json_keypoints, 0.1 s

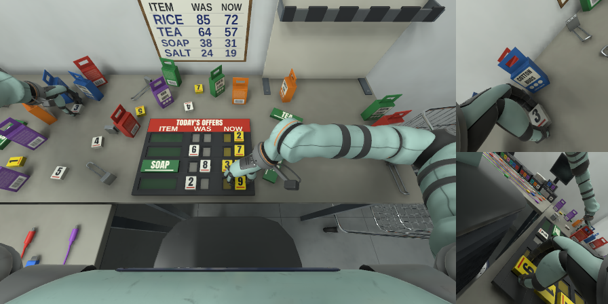R 286 -32 29, -12 0 -99, -1 100 0, 24, tips 12 19 105, 18 55 105, 3 56 106. L 568 552 18, 0 0 -100, -100 0 0, 42, tips 13 -10 105, 18 -65 105, 3 -65 105. Base. Head 0 54. Camera 142 2 503, 45 0 -89, 0 -100 0
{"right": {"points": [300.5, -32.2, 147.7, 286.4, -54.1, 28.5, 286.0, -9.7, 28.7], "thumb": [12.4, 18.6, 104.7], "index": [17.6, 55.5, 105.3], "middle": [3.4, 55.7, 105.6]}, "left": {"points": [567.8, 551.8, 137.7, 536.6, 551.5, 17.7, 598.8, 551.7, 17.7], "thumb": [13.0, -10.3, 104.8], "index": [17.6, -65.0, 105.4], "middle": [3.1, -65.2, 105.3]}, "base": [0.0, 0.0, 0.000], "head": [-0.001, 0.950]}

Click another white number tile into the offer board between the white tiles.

{"right": {"points": [300.3, -32.3, 146.1, 286.2, -46.8, 26.8, 286.0, -17.1, 27.0], "thumb": [14.8, 41.7, 97.9], "index": [17.0, 40.6, 100.3], "middle": [3.7, 46.9, 102.5]}, "left": {"points": [566.9, 551.7, 134.9, 539.8, 551.4, 14.9, 594.0, 551.6, 14.9], "thumb": [13.0, -14.3, 104.8], "index": [17.6, -60.0, 105.4], "middle": [3.1, -60.2, 105.3]}}
